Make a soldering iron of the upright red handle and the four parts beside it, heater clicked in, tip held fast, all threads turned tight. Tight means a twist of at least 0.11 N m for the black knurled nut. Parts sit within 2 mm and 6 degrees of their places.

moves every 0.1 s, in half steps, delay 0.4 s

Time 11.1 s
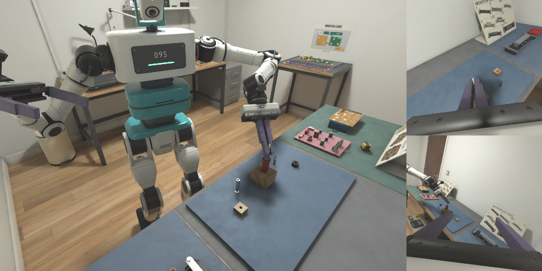C533 R417554365595515472475478406128e346602431 L554607386511564424401500486007e580559505

hold
L500502500
L500504500500500500526
L500504500
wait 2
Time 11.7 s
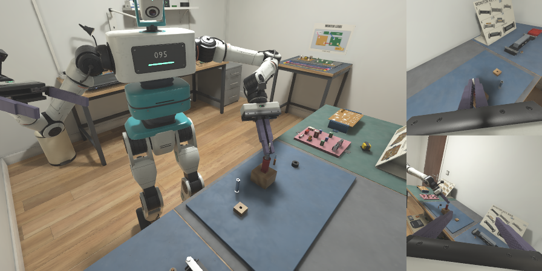C533 R417554365595515472475478406128e346602431 L554606386511564424401500486007e580559505

hold
hold
hold
L499500510
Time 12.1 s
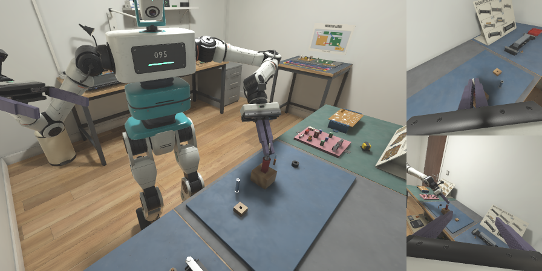C533 R417554365595515472475478406128e346602431 L554607386511564424401500486008e580559505

L498502525
L497502547
L503506566502498501500
L521514575502492501500
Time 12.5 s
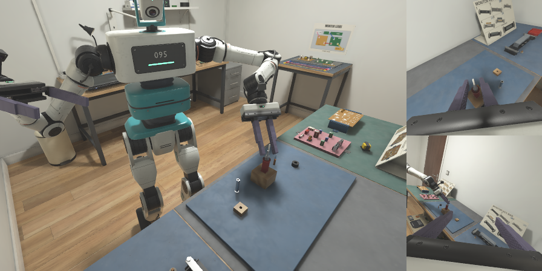C533 R417554365595515472475478406128e346602431 L554607386511564424401500486033e580559505

L540526577504488501500
L552542570506488502500
L554554560506488502500
L544562546504488501500
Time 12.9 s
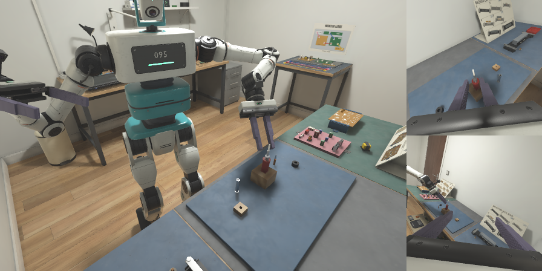C533 R417554365595515472475478406128e346602431 L554608396511564424401500485033e579557514

L533562534502492501500
L520548522502496501500
L511530512502496501500
L504514506
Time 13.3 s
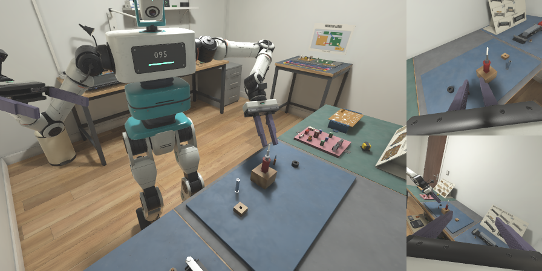C533 R417554365595515472475478406128e346602431 L564616411517567428403500476033e577551528

L501504503
hold
hold
L501508492
